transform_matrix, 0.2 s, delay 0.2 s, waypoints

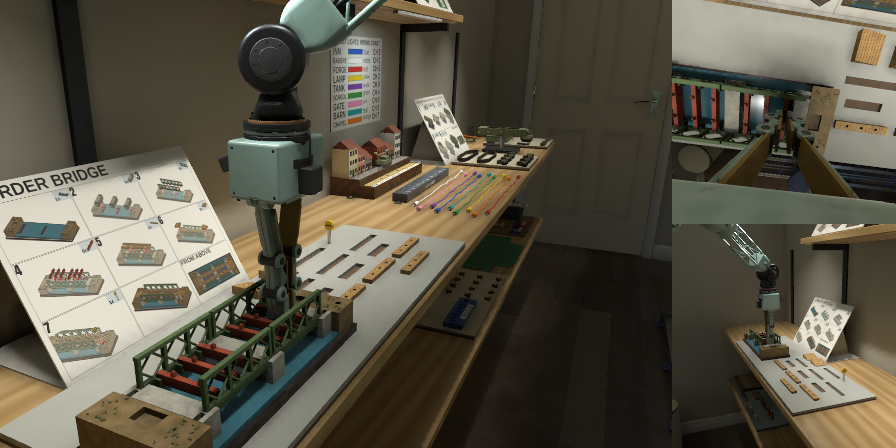R 884 391 90, 1 0 -100, -1 -100 0, 7. Camera 490 1019 430, 42 -86 -29, -90 -44 0
matrix: 1.000 -0.012 0.006 0.884 -0.012 -1.000 0.004 0.391 0.006 -0.005 -1.000 0.090; gripper: 0.007

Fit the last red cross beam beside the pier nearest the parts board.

matrix: 1.000 -0.004 -0.002 0.884 -0.004 -1.000 0.001 0.391 -0.002 -0.001 -1.000 0.091; gripper: 0.019
